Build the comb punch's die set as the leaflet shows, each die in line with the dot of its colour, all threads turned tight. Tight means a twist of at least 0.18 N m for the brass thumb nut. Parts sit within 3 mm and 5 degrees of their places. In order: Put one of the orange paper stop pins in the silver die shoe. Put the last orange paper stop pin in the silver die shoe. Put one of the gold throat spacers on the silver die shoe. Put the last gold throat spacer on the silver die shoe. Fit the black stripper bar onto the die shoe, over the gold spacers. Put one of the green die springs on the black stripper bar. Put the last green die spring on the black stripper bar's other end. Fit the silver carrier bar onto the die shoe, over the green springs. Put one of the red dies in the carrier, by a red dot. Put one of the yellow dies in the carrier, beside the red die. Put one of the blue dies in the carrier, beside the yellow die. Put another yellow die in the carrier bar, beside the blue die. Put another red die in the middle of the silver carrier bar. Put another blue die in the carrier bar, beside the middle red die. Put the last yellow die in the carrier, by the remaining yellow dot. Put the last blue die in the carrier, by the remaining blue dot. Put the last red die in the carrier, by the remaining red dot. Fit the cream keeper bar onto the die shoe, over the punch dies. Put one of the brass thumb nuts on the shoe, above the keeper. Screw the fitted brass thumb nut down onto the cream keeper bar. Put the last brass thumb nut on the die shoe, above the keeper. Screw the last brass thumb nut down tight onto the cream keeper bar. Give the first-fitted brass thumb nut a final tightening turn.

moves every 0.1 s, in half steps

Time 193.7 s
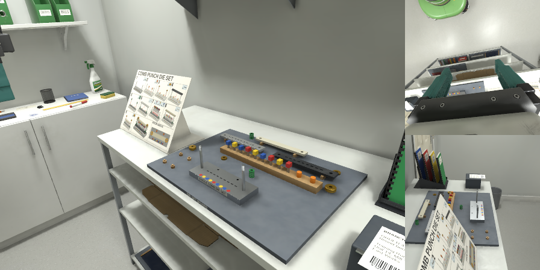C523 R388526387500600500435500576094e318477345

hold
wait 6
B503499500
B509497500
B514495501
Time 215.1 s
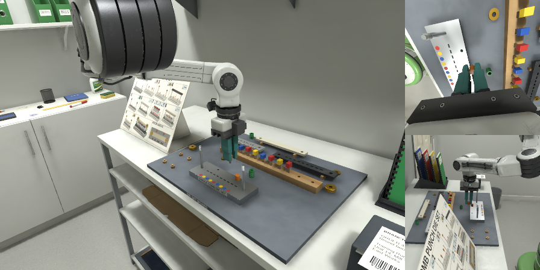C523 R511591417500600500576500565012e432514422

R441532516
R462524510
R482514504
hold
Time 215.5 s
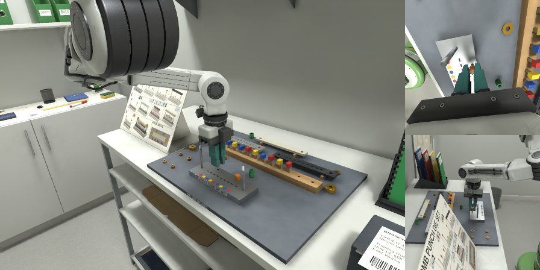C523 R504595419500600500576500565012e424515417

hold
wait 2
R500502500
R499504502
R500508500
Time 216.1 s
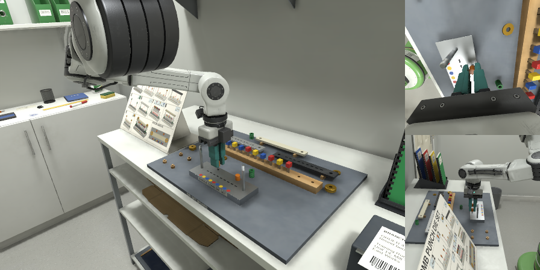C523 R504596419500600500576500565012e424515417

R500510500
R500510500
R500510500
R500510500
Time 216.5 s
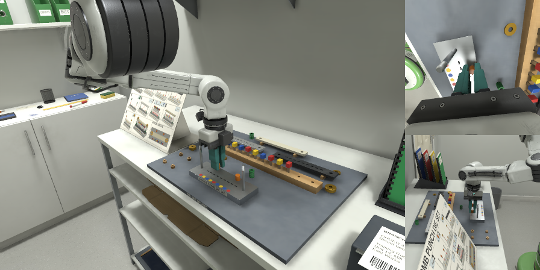C523 R504598419500600500576500565012e424517417

R500508500500500500515
hold
hold
hold
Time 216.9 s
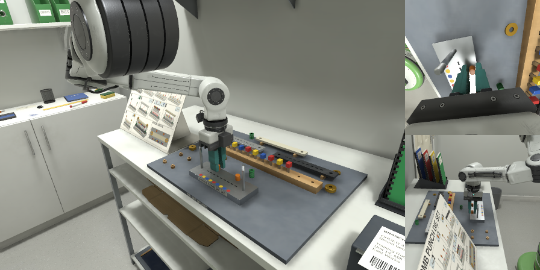C523 R504599419500600500576500565021e424517417

hold
hold
hold
hold
R500476500500500500517e500476506
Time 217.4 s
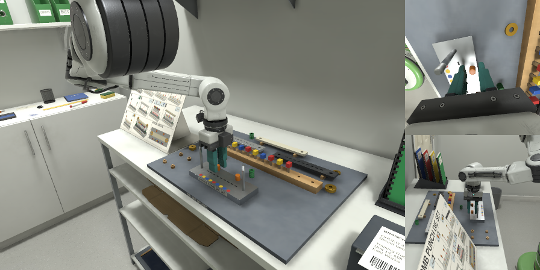C523 R503599419500600500576500565027e424517417

R501452503500498500500e497464508
R503446510500482500500
R506458519500464500500
R509478533500442500500
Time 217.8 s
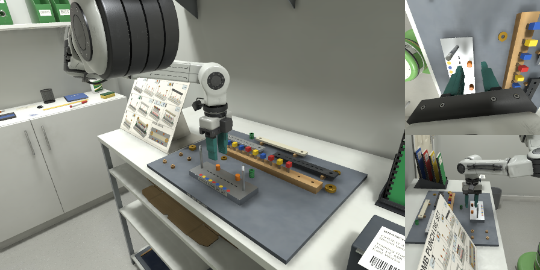C523 R504589422500600500562500578043e424512418

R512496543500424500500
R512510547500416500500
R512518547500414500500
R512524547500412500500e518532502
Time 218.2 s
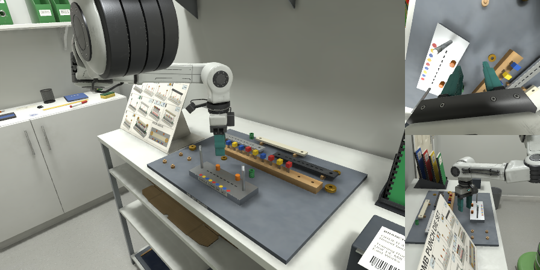C523 R507591433500600500504500600044e426518418

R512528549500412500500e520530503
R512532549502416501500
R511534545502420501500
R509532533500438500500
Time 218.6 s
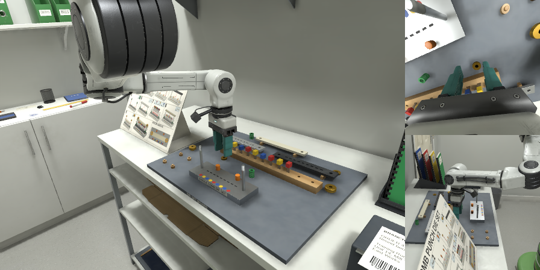C523 R509598443500600500446500584044e431526418

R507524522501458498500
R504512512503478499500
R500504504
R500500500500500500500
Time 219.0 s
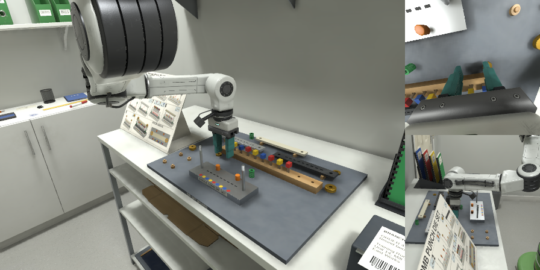C523 R510601445500600500434500575044e433529418

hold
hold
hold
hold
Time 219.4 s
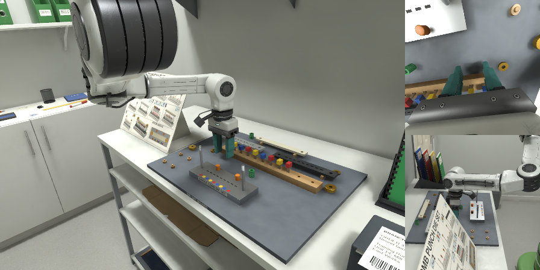C523 R510601445500600500434500576044e433529418

R497482501500504500500
R496468505500510500500
R493466514500518500500e495470509
R488476521500526500500
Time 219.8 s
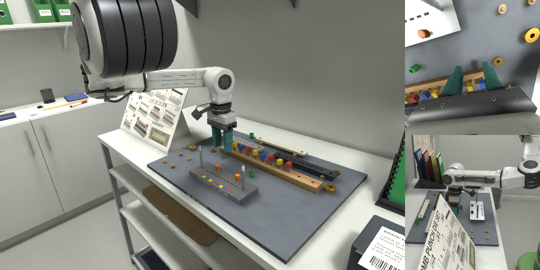C523 R509595447500600500442500582044e432526419

R487486525500530500500
R487496525500532500500
R486504527500534500500
R484508526500534500500
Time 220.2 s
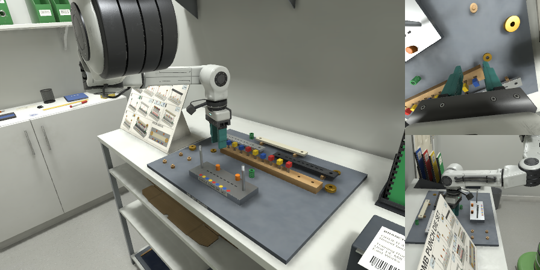C523 R506595453500600500464500593044e431523419

R484510526500534500500
R484512526500534500500
R487516525502534501500
R487520523502530501500e505496504
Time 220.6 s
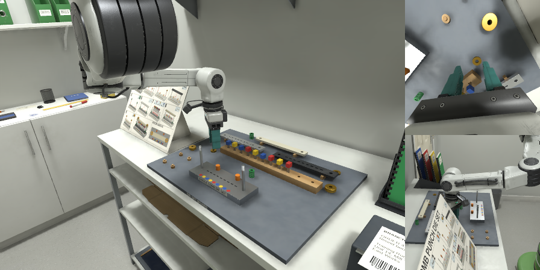C523 R503598458500600500489500599044e431523420

R489518517500522500500
R493514512500516500500
R496510505
hold
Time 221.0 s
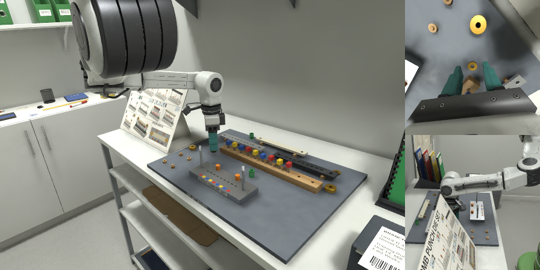C523 R501601460500600500499500600044e432523420

hold
hold
R500504500
R502512501
R503516499
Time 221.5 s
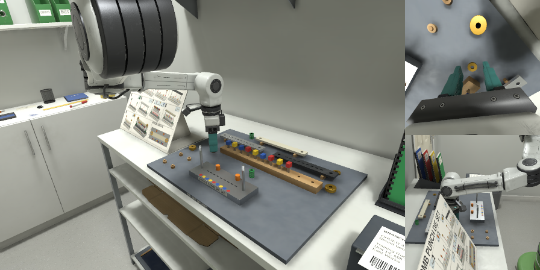C523 R501602460500600500498500600044e432523420

R501516498500500500460
R500512500500500500460
R500506500500500500460
hold
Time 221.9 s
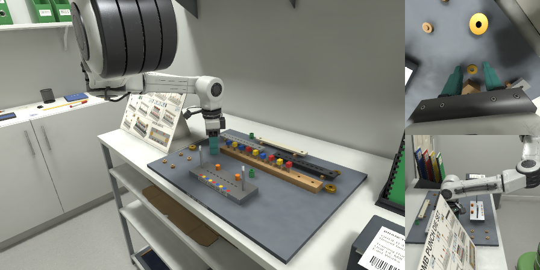C523 R502605460500600500498500600044e433525420

hold
R500500500500500500464
hold
hold
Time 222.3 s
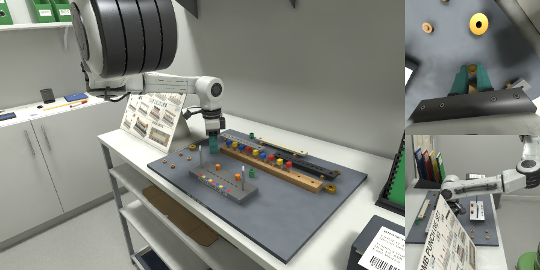C523 R502605460500600500498500600021e433525420

hold
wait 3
R497478490500506500500
R494458481500512500500
R491444467500522500500
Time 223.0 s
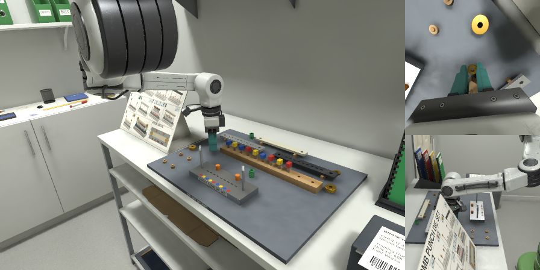C523 R501601458500600500502500600021e431523419

R489442455500532500500e465460491
R485444448500536500500e464460489
R484450445498536499500e466462488
R486454446498536499500e469466486
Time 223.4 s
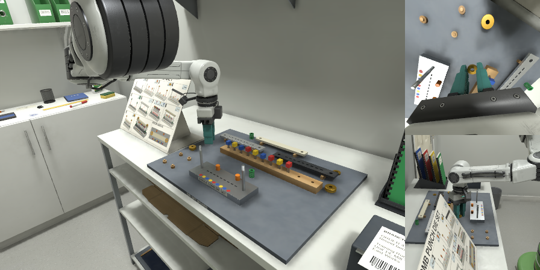C523 R498589448500600501527499596021e423515417

R485456448499536502500e469472484
R485460448499536502500e473472486
R485464448498536499500
R484470445498536499500
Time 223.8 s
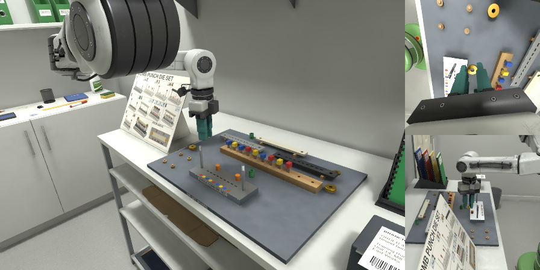C523 R495580436500600500552500585021e417508413

R486474446500534500500
R486484450500534500500
R486494457499530502500
R491510467497522501500
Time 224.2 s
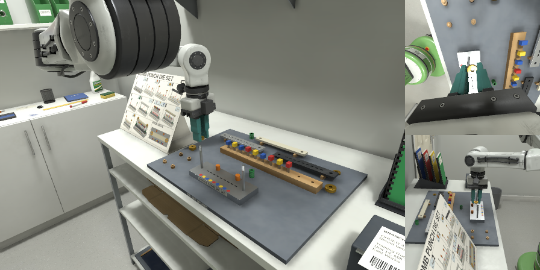C523 R492577426500600501572500570021e412505410

R496520482498512499500
R498516493
hold
hold
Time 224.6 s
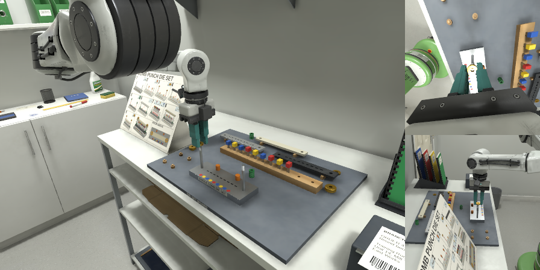C523 R491580423500600500575500566021e411507409

hold
R500500500505500504500
R500502500511500510500
R501504498513500511500
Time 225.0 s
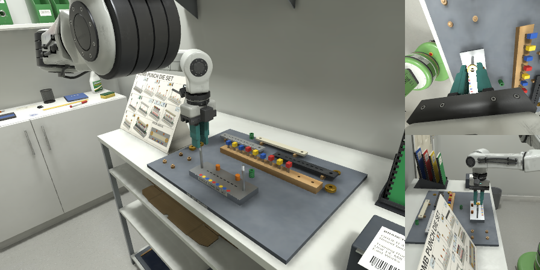C523 R491580423496600505575500566021e413506410

R501506498
R500506500
R500506500
R500508500
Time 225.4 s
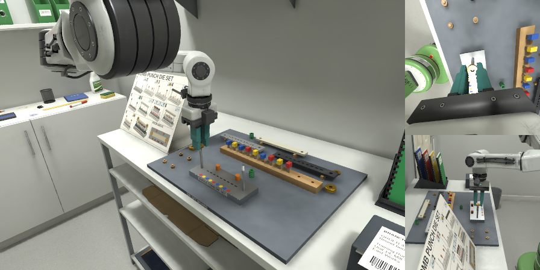C523 R491582423494600507575500566021e414506411

R500510500
R501510498
R501508498
R501508498
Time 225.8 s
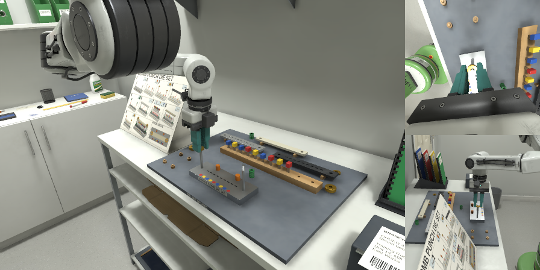C523 R491584423494600507575500566021e414507411

R501510498
hold
R501502498
hold
hold
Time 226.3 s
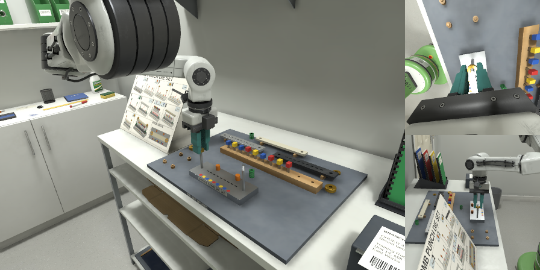C523 R491585423494600507575500566021e414508411

R500510500492500493500
R500522500485500488500
R500530500e490520488
R500532500497500497500e500516496
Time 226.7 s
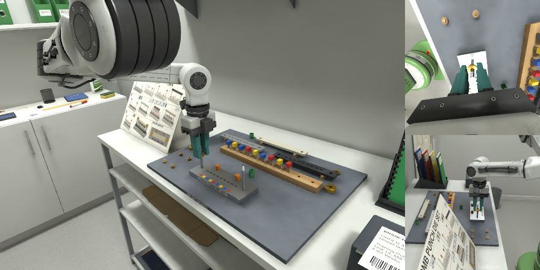C523 R491590423500600500575500566021e412512409

R500534500
R500534500
R500534500
R500532500
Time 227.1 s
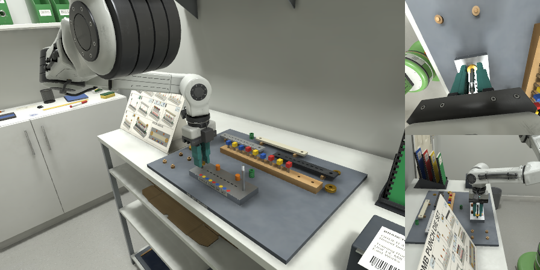C523 R491597423500600500575500566021e413516408

R498524499
R500512500500500500512
R500504500
hold
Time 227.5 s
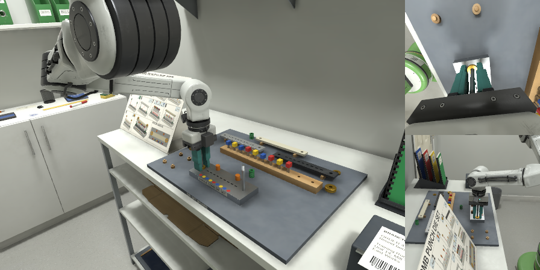C523 R491600423500600500575500566021e413518408

hold
R500500500
hold
hold
hold
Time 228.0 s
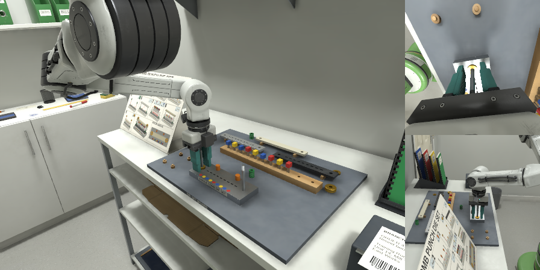C523 R491600423500600500575500566033e413518408

R500476500500500500511
R500452500
R500426500
R503410499
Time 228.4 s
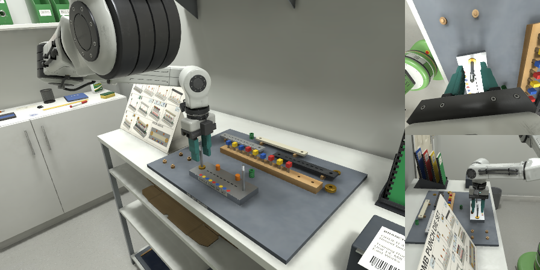C523 R491588423500600500575500566040e412513409

R514404497500496500500
R532412495500490500500e524452526
R560432492500480500500e549486541
R583452490500472500500e575526551
